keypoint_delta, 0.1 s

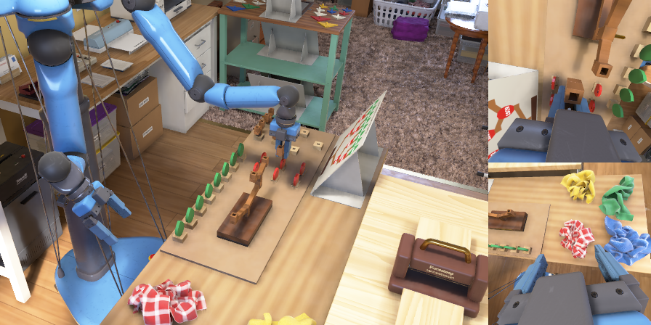R -302 937 1000, 62 78 -9, -14 0 -99, 94. L 163 1036 1494, -1 100 -1, -92 0 39, 19. Base. Camera 1204, 2 59 81, 100 -3 0

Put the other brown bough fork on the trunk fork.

R500500500 L482488454517501491483501506 B500500500
